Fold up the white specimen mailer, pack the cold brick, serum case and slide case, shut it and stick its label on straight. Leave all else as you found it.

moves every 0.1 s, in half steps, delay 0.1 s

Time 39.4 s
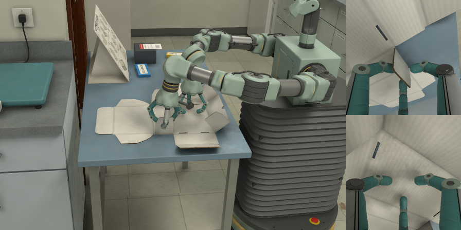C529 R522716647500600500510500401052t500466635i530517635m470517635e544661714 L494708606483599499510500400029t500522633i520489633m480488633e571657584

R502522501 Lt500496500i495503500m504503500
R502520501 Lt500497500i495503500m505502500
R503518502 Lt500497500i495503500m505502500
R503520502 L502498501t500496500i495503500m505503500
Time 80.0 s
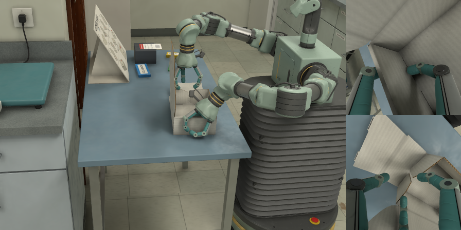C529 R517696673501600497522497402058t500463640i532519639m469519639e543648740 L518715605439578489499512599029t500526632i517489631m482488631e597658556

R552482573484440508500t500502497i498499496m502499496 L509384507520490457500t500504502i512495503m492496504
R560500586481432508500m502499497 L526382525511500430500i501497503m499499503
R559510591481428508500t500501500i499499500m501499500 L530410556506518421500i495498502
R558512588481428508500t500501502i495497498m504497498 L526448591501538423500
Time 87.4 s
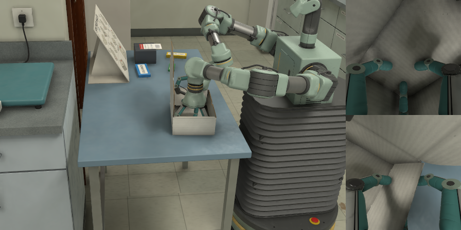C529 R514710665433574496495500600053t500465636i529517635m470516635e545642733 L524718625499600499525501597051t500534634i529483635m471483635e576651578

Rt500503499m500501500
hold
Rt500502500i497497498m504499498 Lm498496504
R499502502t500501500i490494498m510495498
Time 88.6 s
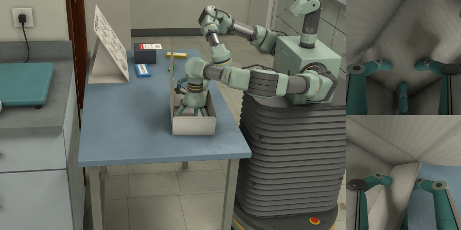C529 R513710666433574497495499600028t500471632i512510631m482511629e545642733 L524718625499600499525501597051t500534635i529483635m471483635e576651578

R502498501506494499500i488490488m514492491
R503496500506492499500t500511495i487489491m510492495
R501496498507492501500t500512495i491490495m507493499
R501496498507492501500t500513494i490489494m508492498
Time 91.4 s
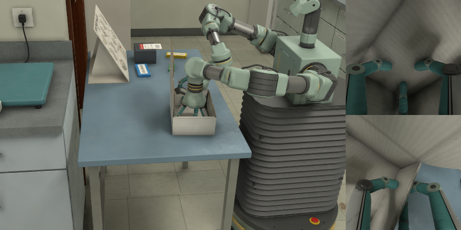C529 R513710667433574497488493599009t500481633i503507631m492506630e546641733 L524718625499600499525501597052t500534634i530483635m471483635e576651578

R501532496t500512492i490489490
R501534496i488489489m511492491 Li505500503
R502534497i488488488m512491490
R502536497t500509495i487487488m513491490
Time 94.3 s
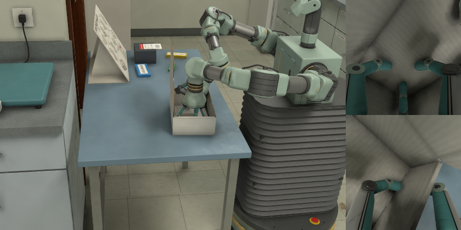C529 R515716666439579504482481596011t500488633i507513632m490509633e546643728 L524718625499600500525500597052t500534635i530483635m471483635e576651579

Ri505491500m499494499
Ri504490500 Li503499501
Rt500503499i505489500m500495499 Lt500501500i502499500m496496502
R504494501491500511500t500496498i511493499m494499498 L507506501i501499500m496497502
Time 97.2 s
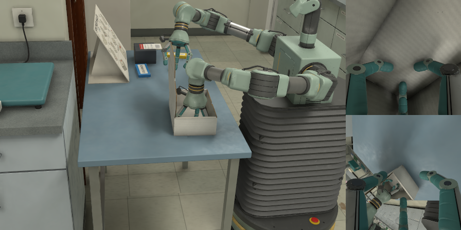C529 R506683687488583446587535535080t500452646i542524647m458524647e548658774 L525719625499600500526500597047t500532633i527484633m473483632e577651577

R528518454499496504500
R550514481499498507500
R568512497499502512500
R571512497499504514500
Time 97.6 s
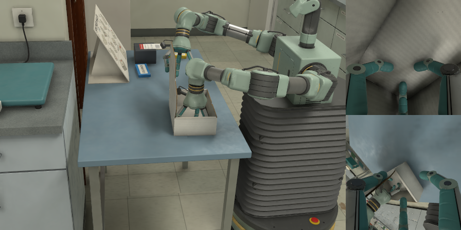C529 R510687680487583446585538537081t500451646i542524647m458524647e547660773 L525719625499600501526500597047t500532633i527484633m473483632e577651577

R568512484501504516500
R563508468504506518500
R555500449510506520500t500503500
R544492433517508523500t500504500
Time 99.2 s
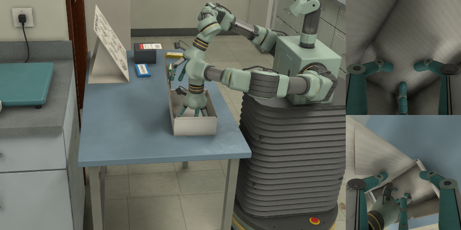C529 R512684653457588481577547543079t500454646i542524647m458524647e547638733 L525719625499600501526500597047t500532633i527484633m473483632e577651577

Rt500496501
Rt500496501
R522498502t500507496i493496495m507496495 L504496495i503498504m497500504
R562500508t500512491i489494491m510494491 L506456489t500507509i508496509m493497509
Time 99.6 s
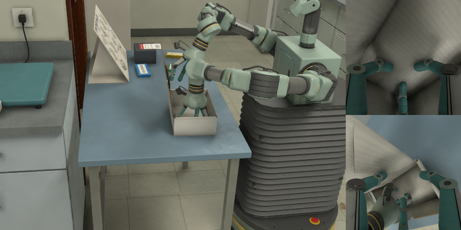C529 R511684653457588481577547543080t500452647i542524647m458524647e547638733 L525719625499600501525500597047t500532633i527484633m473483632e577651577

R597502509504494498500t500511490i493496494m507496494 L507416481498496499500t500512512i512493512m491496511
R611504507509484495500t500505494i496498494m505497494 L510382475500488500500t500512510i513493510m491495509
R593506501517466488500t500502497i497499495m503498495 L514370465502476501500i508495506m492495506
R559512492526446480500 L517376452506460502500t500505502
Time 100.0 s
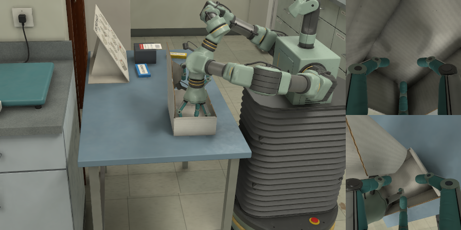C529 R525685653459589481576545547055t500465636i531518638m469518638e549635734 L525707621500600500522500598073t500545645i540477645m463478644e581642576

R527514485534430473500t500501499 L520398432514446505500t500502500
R507516481537420468500t500501503i497498499m504498499 L523426414524432511500t500502500m499500501
R500516480538416471500t500499502i501500500m500500501 L526452401532422517500
R497516480535414474500t500500499i501500500m499500500 L528466395538418519500
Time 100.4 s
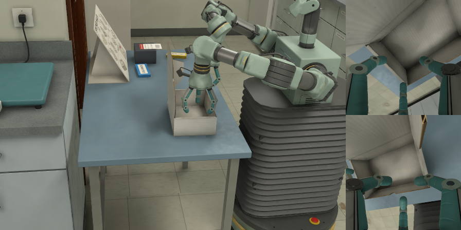C529 R531688651479597487556523579050t500466637i528517634m472516634e549635727 L528691610495600508492491599080t500548647i542476647m458476647e593640566

R492518484530412480500 L521472397540418513500
R485518486525408484500 L508474405542418502500
R479520491517406491500 L490478414543420487500
R471522495511404496500 L474480422547424475500
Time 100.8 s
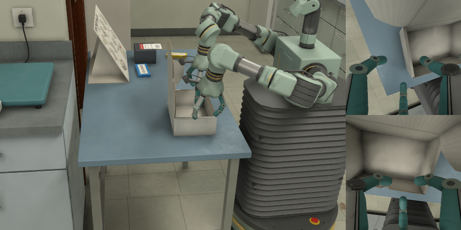C529 R530691648495600498512503599052t500466635i529517635m470517635e551636717 L530686594481595525450469581080t500548647i542476647m458476647e606647554

R470538497506410499500 L466480426549428469500
R472562496503422500500 L462480428550428468500
R480588497502444501500 L449484438544436469500
R487612500 L426494455537448475500
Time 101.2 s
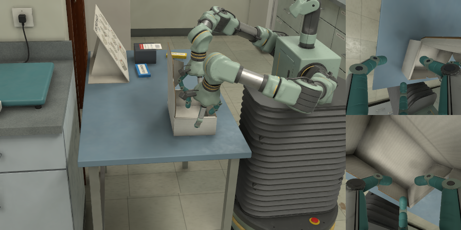C529 R525699647497600499464499593052t500466635i529517635m470517635e549641714 L524683582483589543417463542080t500548647i542476647m458476647e602650556

R493608502e473576499 L423500476525466484500
R498584503 L445502493512480491500
R500556503
R504534501
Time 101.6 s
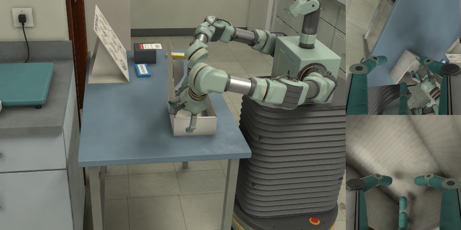C529 R523716647497600500456499590052t500466635i529517635m470517635e546651715 L513683577482584552407468520080t500548647i542476647m458476647e591650563

R504524501
R502522501
R500520503m500500501
hold
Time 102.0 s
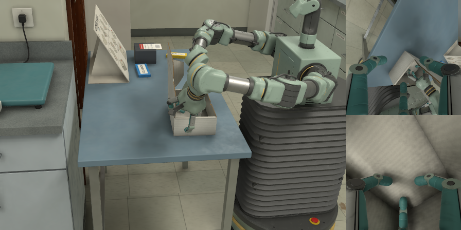C529 R523718647496600499456499590052t500467634i529517635m470517633e545652715 L513683577482584552407468519080t500548647i542476647m458476647e591650563

hold
Rm500500503
Rt500499502
Rt500499503i500500501m500500504
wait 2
Rm500500504
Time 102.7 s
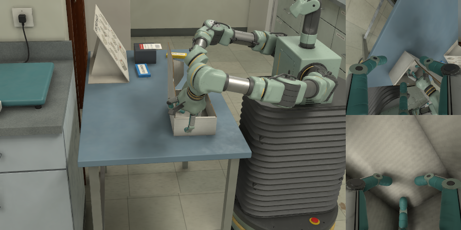C529 R523718647497600499456500590052t500466634i529517635m470517634e545653715 L513683577482584551407468520080t500548647i542476647m458476647e590650564

L502498501
hold
Rm500500505
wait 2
Rt500499502 L503506522
L504514544
L505520562500498500500
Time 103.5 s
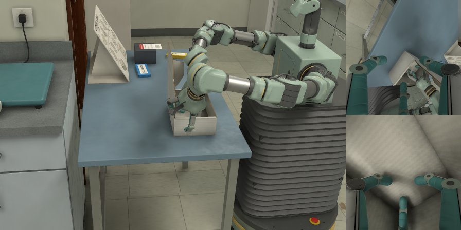C529 R523718647497600499457499590052t500466635i530517635m471517635e545653714 L514684580482584551407468520080t500548647i542476647m458476647e591651563

Rt500499501 L507520566
Rm499501504 L529516550502496504500
L554512532501496508500
L569510518500496513500
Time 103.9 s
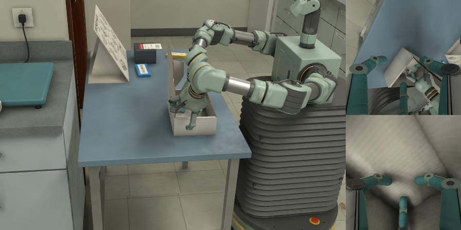C529 R523718647497600499457499590052t500466635i530517635m471516634e545653714 L516687588480584551407467518081t500548647i542476647m458476647e594653560

R500520503500498503500 L571510522498496516500t500499500
L563508533495496516500
Rt500500501m499502505 L556504548491494515500
L541498565485494516500t500497500e541498483
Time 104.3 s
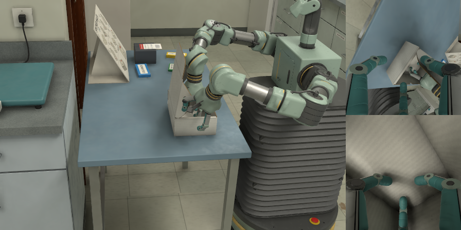C529 R523718647497600500456499590052t500466634i530517635m471517634e545653714 L527689592471583548410459516082t500550647i542476647m458476647e611659549

Rm499502505 L528490578478492518500
Rm498502505 L506484588468492518500t500496500
L487480589459490517500t500497499
L462478585453490512500
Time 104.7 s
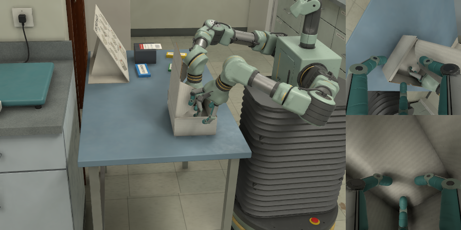C529 R523718647497600500456499590051t500467634i530517635m471517634e545653714 L530688602461585536413453517079t500547647i542476647m458476647e613656548

Rt500499500 L444478576454490507500
L435482558463492502500t500502500
R499520502m497503505 L434488540474496500500
L439494524486498499500t500504501
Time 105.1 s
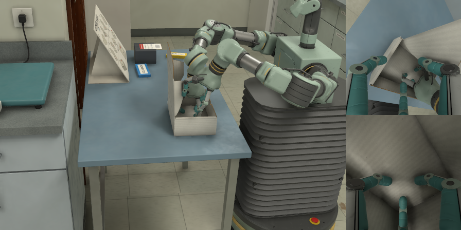C529 R523718647497600500456499590051t500466634i530517635m471516634e545653714 L522685613456589513414454523078t500544646i542476647m458476647e601646558

Rt500501500 L452500513t500505501
L491502508
Rm496504506 L535502510t500505501
L573500511t500504500
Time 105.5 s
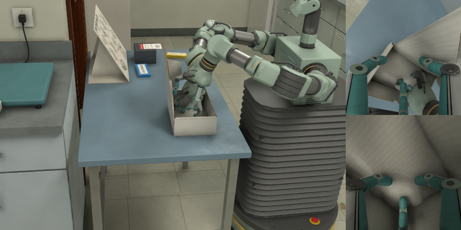C529 R523718647497600500456499590051t500467634i529517635m471516634e546653714 L516685615457590509414456525080t500547647i542476647m458476647e593643564

L587498512t500503500
Rm496505506 L580498514
L566498516
L543500513t500499500
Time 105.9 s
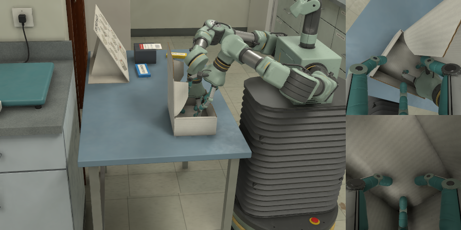C529 R523718647497600500456498590051t500467634i529517635m471516634e546653714 L530685617456589509414455525082t500550647i542476647m458476647e601643559

Rm495505506 Lt500498500
hold
hold
hold
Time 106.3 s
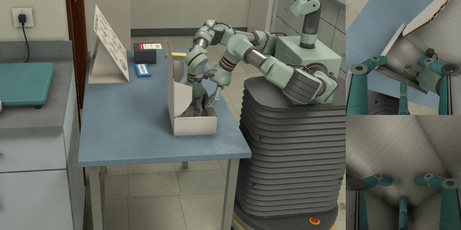C529 R523718647497600500456498590051t500467634i529517635m471517634e546653714 L533685618456589509414455525081t500549647i542476647m458476647e602643558

hold
hold
R501486506m494506507 L529488479
R502452507 L560478455e564500466
R505420509496502502500 L583466435
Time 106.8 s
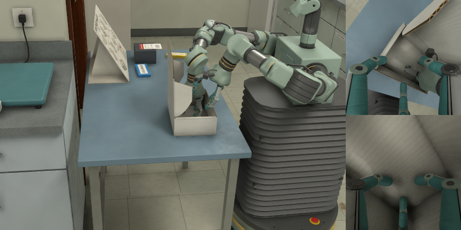C529 R523718647497600501456498590052t500467634i530517635m470517636e546651714 L535685616457590509414456525081t500549647i542476647m458476647e606643556

R511396511496504502500t500499501m499502500 L594456431
R519390517499506502500m504496496 L591446434
R527396524500510500500m504495495 L586440435
R538408532500516500500m503497496 L581436434
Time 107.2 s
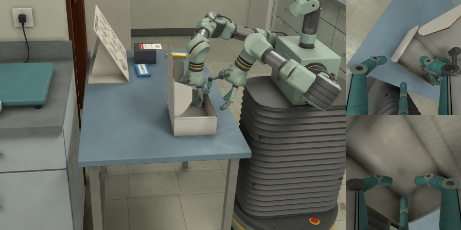C529 R525702649496600499458499591054t500466635i530517635m468519638e549641717 L549678605456589509414455525081t500549647i542476647m458476647e622644549

R552420540498524499500 L579434434
R568434550498528499500 L580432436
R576446556498532499500 L580432436
R582456558500534500500 L580432436
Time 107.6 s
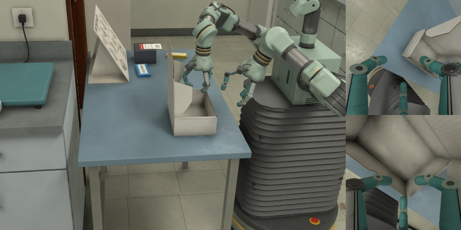C529 R533690655496600499470500595052t500466635i530517635m471517635e551632726 L562668593456589510414455525081t500549647i542476647m458476647e635647545

R578462556500534500500 L575436439
R558474542500526500500 L556452457
hold
hold
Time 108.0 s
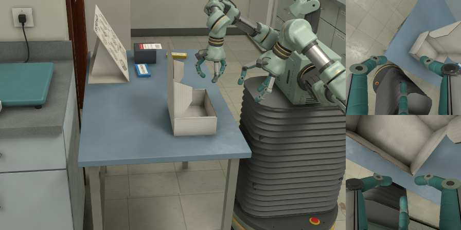C529 R545684662496600499487500599052t500466635i530517635m471517635e552628734 L573658584456589510414455525081t500549647i542476647m458476647e642648544

hold
R502498501
hold
hold
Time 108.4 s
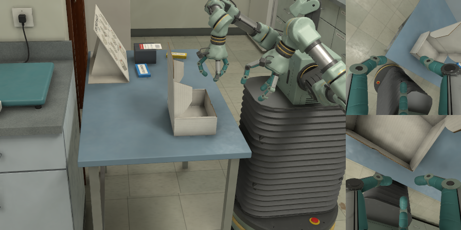C529 R545684663496600500488500599052t500466635i530517635m471517635e552628734 L573658583457590510414456525081t500549647i542476647m458476647e642648544

hold
R505496504 L503496502
hold
hold
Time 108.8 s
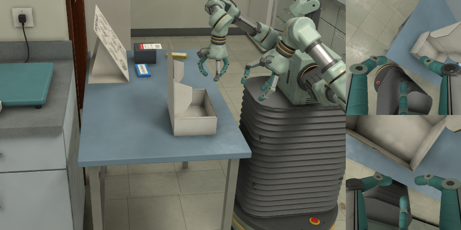C529 R546684663496600500488500599052t500466635i530517635m471517635e553628734 L573658583457590509414456525081t500549647i542476647m458476647e642648544

hold
hold
B500500501
B501501511
B503503528
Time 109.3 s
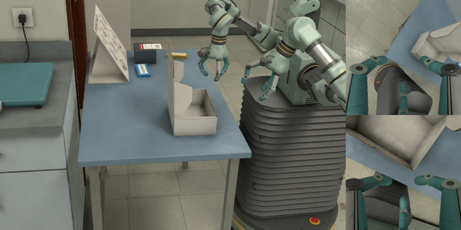C529 R546684662496600499487500599052t500466635i530517635m471517635e552628733 L574658583457590509414456524081t500549647i542476647m458476647e643648544

B505505546
B506506558
B507507562
R502498504 B506506558
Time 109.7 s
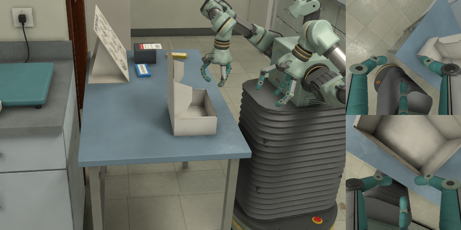C529 R548684647496600499474500597052t500466635i530517635m471517635e546628720 L586658572456590503411456513081t500549647i542476647m458476647e657648542

B505505545
B502502525
hold
hold
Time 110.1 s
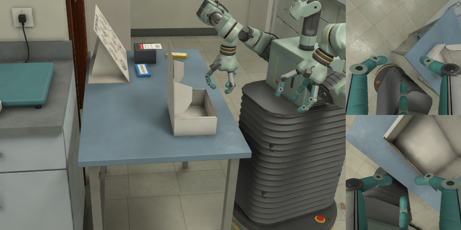C529 R552684635496600499464500593052t500466635i530517635m471517635e541628705 L598658564455590499410456504081t500549647i542476647m458476647e674648542

hold
hold
hold
hold
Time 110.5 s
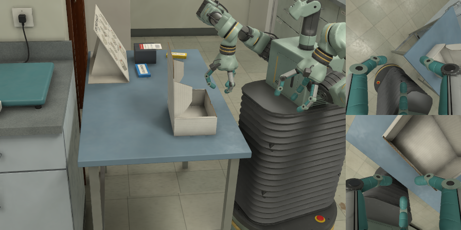C529 R552684635496600499464500593052t500466635i530517635m471517635e541628705 L598658564456590499410456504081t500549647i542476647m458476647e674648542

hold
hold
Rt500498502i502501502m498501502
Rt500488509i512507509m488507509
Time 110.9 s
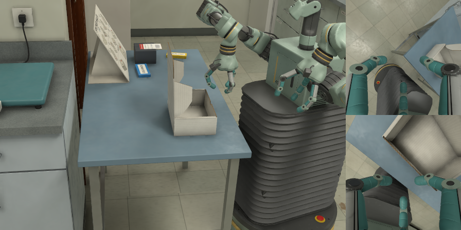C529 R552684635496600499464500593053t500465635i530517636m470518635e541628705 L597658564456590499410456504081t500549647i542476647m458476647e674648542

Rt500472513i527516513m473515513
Rt500459508i531518509m468518509
Ri526515503m474515503
Rt500482499i517510499m483510499
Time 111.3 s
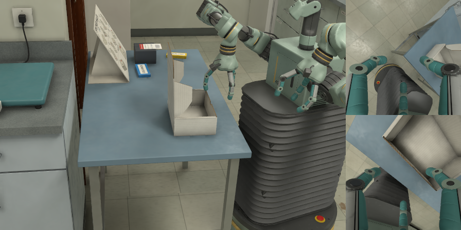C529 R552684635496600499464500593130t500425648i563536648m437536648e541628705 L597658564456590499410456504081t500549647i542476647m458476647e674648542

Rt500493499i508505498
hold
hold
R500498510500502500500t500501500m501499500
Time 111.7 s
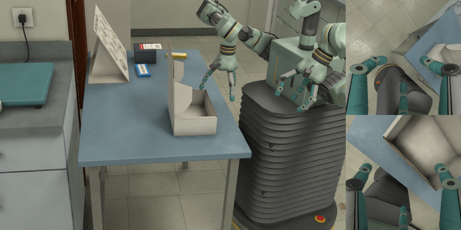C529 R552684635496600499464500593142t500418647i570541647m429541647e541628705 L597658564456590499410456504081t500549647i542476647m458476647e674648542

R493498545500514500500t500513500i492495500m508495500
R484498589500530500500i489494500m510494500
R476498623498540499500t500510499i490494500m509495499
R474500639498546499500t500506499i491494499m508495499
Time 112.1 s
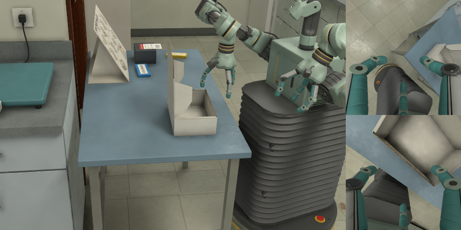C529 R550684645496600499476500597123t500431647i560535647m439535647e539628716 L598658564456590499410456504081t500549647i542476647m458476647e674648542

R471502639500546497500t500505500i496498500m508496500
R466504636501548498500t500505500i496498500m504498500 L502498501
R455506630501548498500t500498501i496498501m503498501
R443510626501548498500t500505501i484490500m514492500
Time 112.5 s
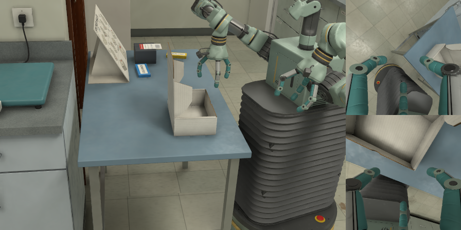C529 R544685668497600499503501600111t500436647i554532647m446532647e537630738 L598658564456590499410456504081t500549647i542476647m458476647e674648542

R428516619501548498500t500502500i499499500m501499500
R418520613501546498500t500508500i493496500m507496500
R411522606501546498500t500500499i507504499m494504499
R409522604500546500500m495503499
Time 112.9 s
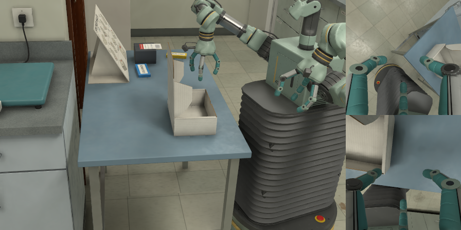C529 R532688686498600500529501596097t500441647i547527647m452528647e538635756 L597658564456590499410456504081t500549647i542476647m458476647e674648542

R408524603500546500500
R408524603500546500500i503502500
R408524603500546500500
R408524603500548500500
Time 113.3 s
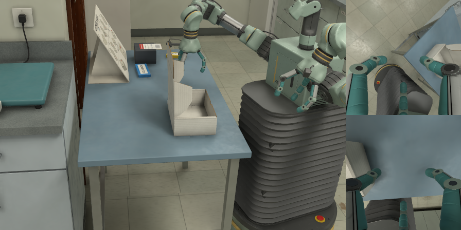C529 R517692703499600500553501585107t500439646i553531646m447531646e541641769 L597658564456590499410456504081t500549647i542476647m458476647e674648542

R408524603500548500500
R408524603500546500500
R408524603500546500500
R408522603502546501500
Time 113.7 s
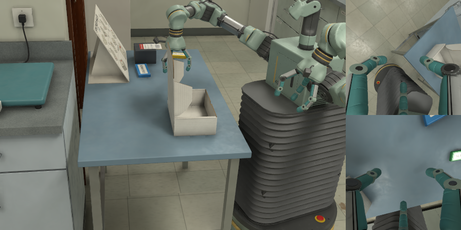C529 R502696720500600500573500568107t500439646i554531647m447531646e544646776 L597658564456590499410456504081t500549647i542476647m458476647e674648542

R409522602502546501500
R409522602500546500500
R409522602500546500500
R408524603500546500500
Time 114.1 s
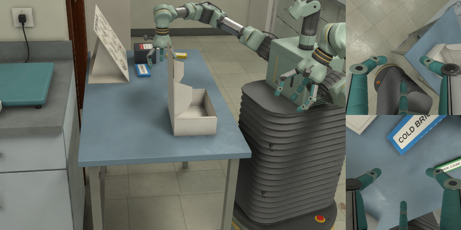C529 R487701737500600500589500546107t500439646i554531647m447531646e543649778 L597658564456590499410456504081t500549647i542476647m458476647e674648542

R409522602502546501500
R415522596502544501500
R439514569500532503500
R468506538
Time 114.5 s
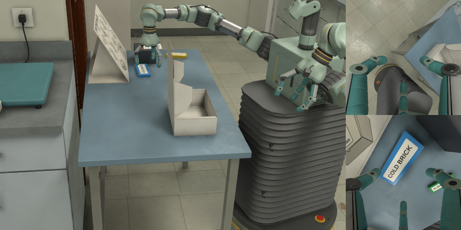C529 R473704752501600500597499524107t500439646i554531647m447531646e540652773 L597658564456590499410456504081t500549647i542476647m458476647e674648542

hold
hold
hold
R501496498500500500500
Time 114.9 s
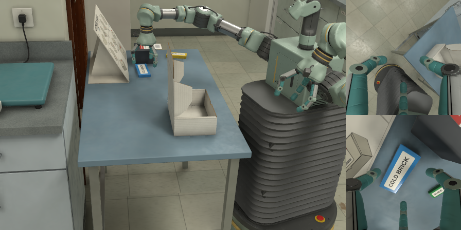C529 R471705754500600500598500521107t500439646i554531647m447531646e539653773 L597658564456590499410456504081t500549647i542476647m458476647e674648542

hold
R503498500
R499510502t500503500i498499500m503498500
R492532504t500509501i491495501m510494501
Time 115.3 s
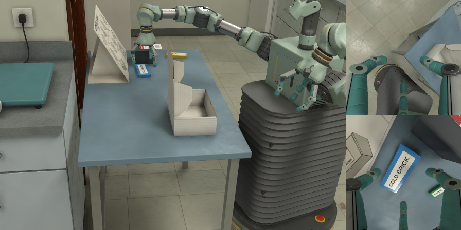C529 R471705754500600500598500521107t500439646i553531647m447531646e539653773 L597658564456590499410456504081t500549647i542476647m458476647e674648542

R488546506t500503500i498499500m503498500
R490552503t500507500i491495500m509495500
R496542502t500498500i501501500m498501500
R502534501
